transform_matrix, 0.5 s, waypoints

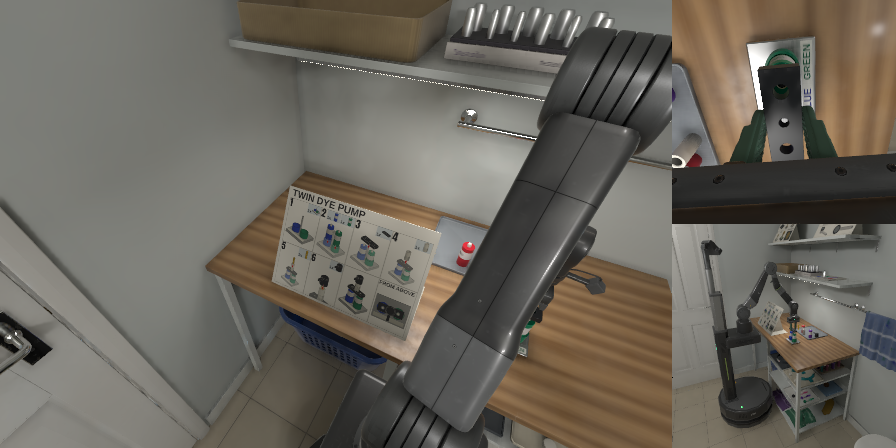R 477 -147 130, 0 0 -100, -100 -1 0, 33. Base. Head 29 43. Camera -95 39 781, 64 35 -68, 48 -88 0
matrix: 0.012 -1.000 -0.002 0.477 -1.000 -0.012 0.002 -0.147 -0.002 0.002 -1.000 0.130; gripper: 0.033
base: 0.000 0.000 0.000
head: 0.498 0.749

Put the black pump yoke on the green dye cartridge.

matrix: 0.012 -1.000 -0.002 0.476 -1.000 -0.012 0.003 -0.147 -0.003 0.002 -1.000 0.120; gripper: 0.018
